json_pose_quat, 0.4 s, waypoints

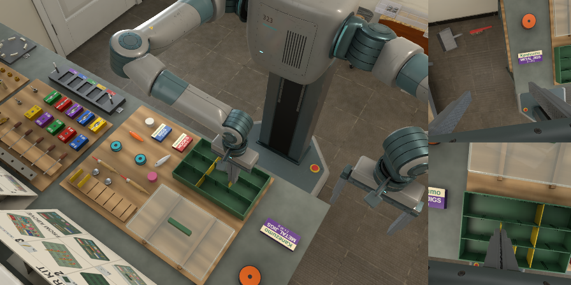R 491 67 64, 0 0 -100, 1 -100 0, 1. L 494 422 258, 0 0 -100, 0 -100 0, 128. Base. Camera 975 352 1053, -46 -34 -82, -57 82 -1
{"right": {"position": [0.491, 0.067, 0.064], "rotation": [0.000, 1.000, 0.004, 0.000], "gripper": 0.001}, "left": {"position": [0.494, 0.422, 0.258], "rotation": [0.000, 1.000, 0.000, -0.001], "gripper": 0.128}, "base": [0.000, 0.000, 0.000]}

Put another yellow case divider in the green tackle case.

{"right": {"position": [0.491, 0.068, 0.051], "gripper": 0.000}, "base": [0.000, 0.000, 0.001]}
